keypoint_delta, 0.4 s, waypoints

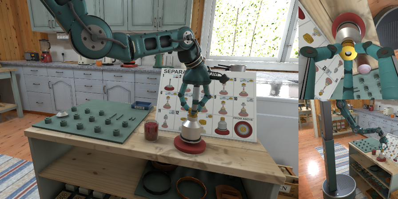R 163 192 556, 0 100 0, -95 0 -32, 26, tips 0 -21 150, 18 10 151, -18 11 150. Base. Camera 340, 1 28 96, 100 -3 0

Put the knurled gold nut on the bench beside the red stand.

R500482499487500497514500505t500524487i470481478m530483479
